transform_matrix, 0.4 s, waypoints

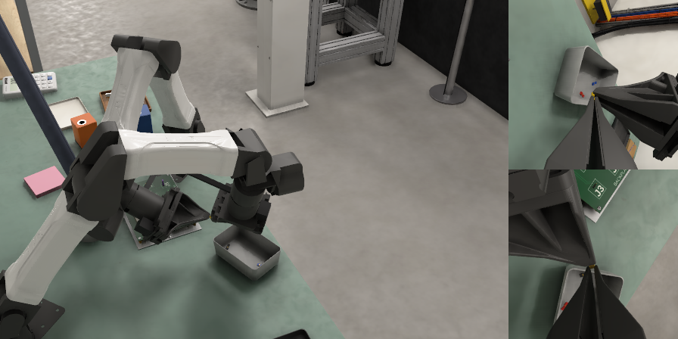R 270 60 87, -31 28 -91, -13 93 34, 5. L 247 54 90, 77 29 -57, 62 -11 78, 1. Camera 720 -691 916, -34 70 -63, 90 44 0
right matrix: -0.943 -0.127 -0.307 0.270 -0.218 0.934 0.284 0.060 0.251 0.335 -0.908 0.087; gripper: 0.005
left matrix: -0.163 0.615 0.771 0.247 0.950 -0.113 0.291 0.054 0.266 0.780 -0.566 0.090; gripper: 0.001

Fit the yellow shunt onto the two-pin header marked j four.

right matrix: -0.943 -0.127 -0.307 0.270 -0.218 0.934 0.283 0.060 0.251 0.334 -0.909 0.087; gripper: 0.020
left matrix: -0.164 0.614 0.772 0.247 0.951 -0.109 0.288 0.054 0.261 0.782 -0.566 0.090; gripper: 0.000
